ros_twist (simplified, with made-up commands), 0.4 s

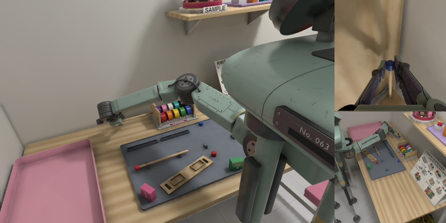R 873 376 49, 70 -20 -68, 71 6 70, 20. Base. Camera -148 392 668, 83 -23 -51, -30 -95 -7

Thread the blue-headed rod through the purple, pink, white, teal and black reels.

twist: {linear: {x: 0.012, y: -0.139, z: 0.000}, angular: {x: 0.00, y: 0.00, z: 0.00}}
gripper: {position: 0.011}
cmd_vel: {linear: {x: 0.000, y: 0.000}, angular: {z: 0.000}}
